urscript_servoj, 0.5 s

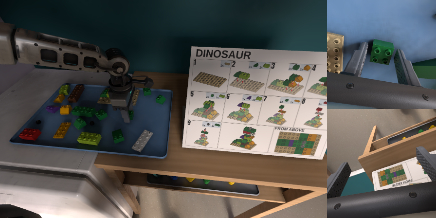R joints 12 125 5 134 -53 79 -142, 267 -302 233, 0 0 -100, 0 100 0, 110. L joints 102 48 -122 101 -86 66 -29, 446 242 22, 0 1 -100, -98 -19 0, 45. Torso joints 409. Base. Head 15 46. Camera 118 21 433, 67 18 -72, 26 -97 0
servoj([0.2155, 2.1746, 0.0831, 2.3416, -0.9236, 1.3833, -2.4739]) # right
rq_move(0) # right
servoj([1.7769, 0.8314, -2.1233, 1.7586, -1.5061, 1.1586, -0.5042]) # left
rq_move(150) # left
set_torso([0.409])
set_base([0.000, 0.000, 0.0000])
set_head([0.2599, 0.8008])

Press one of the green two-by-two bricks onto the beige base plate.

servoj([1.7767, 0.8315, -2.1228, 1.7588, -1.5063, 1.1589, -0.4953]) # left
rq_move(255) # left
set_base([0.000, 0.000, -0.0002])
